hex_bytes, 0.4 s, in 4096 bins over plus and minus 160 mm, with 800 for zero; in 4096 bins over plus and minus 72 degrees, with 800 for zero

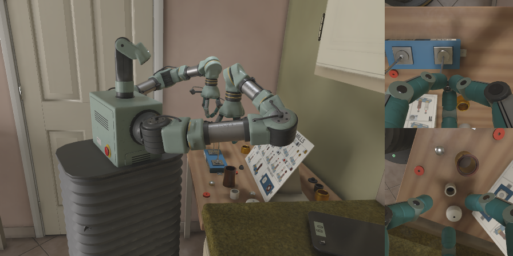R 159 371 981, -1 100 0, 100 1 0, 43, tips 0 -30 146, 26 15 146, -26 15 147. L 99 375 1304, -1 100 0, -58 -1 81, 6, tips 0 9 146, 10 -5 146, -12 -6 147. Base. Camera 605, 1 33 95, 100 -4 0

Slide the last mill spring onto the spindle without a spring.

7FB804801800800800B1680080080080080080080080080072A6FE8EB800800800FFF800800800800800800800800800800800800
